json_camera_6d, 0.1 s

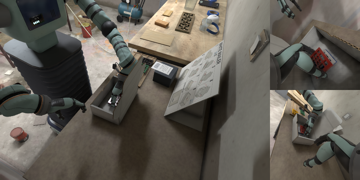R -241 90 589, 7 61 79, 89 -39 22, 66, tips 13 0 104, 17 79 105, 3 79 105. L -93 48 793, -6 66 75, 40 -67 62, 75, tips 13 4 104, 17 -83 106, 4 -82 105. Base. Camera 665, 6 -66 -75
{"right": {"position": [-0.241, 0.090, 0.589], "rotation": [-0.446, -0.688, 0.572, 0.892, -0.391, 0.225], "gripper": 0.066, "thumb": [0.013, 0.000, 0.104], "index": [0.017, 0.079, 0.105], "middle": [0.003, 0.079, 0.105]}, "left": {"position": [-0.093, 0.048, 0.793], "rotation": [-0.913, -0.340, 0.225, 0.403, -0.669, 0.625], "gripper": 0.075, "thumb": [0.013, 0.004, 0.104], "index": [0.017, -0.083, 0.106], "middle": [0.004, -0.082, 0.105]}, "base": [0.000, 0.000, 0.000]}

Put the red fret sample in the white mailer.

{"right": {"position": [-0.241, 0.090, 0.589], "rotation": [-0.446, -0.688, 0.572, 0.893, -0.391, 0.225], "gripper": 0.066, "thumb": [0.013, 0.000, 0.104], "index": [0.018, 0.078, 0.106], "middle": [0.003, 0.079, 0.105]}, "left": {"position": [-0.093, 0.051, 0.796], "rotation": [-0.914, -0.338, 0.226, 0.402, -0.669, 0.625], "gripper": 0.060, "thumb": [0.012, -0.007, 0.106], "index": [0.017, -0.079, 0.107], "middle": [0.004, -0.077, 0.105]}, "base": [0.000, 0.000, 0.000]}
